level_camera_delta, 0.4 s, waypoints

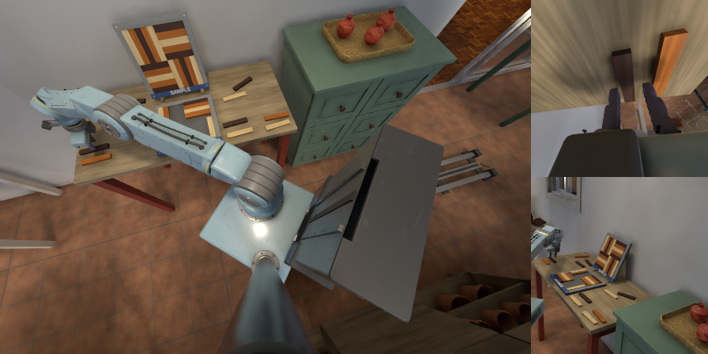R -733 639 416, -23 97 -9, 34 0 -94, 30. Camera 686, 0 93 37, 100 0 0

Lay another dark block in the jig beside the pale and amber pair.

R496507500499504502500
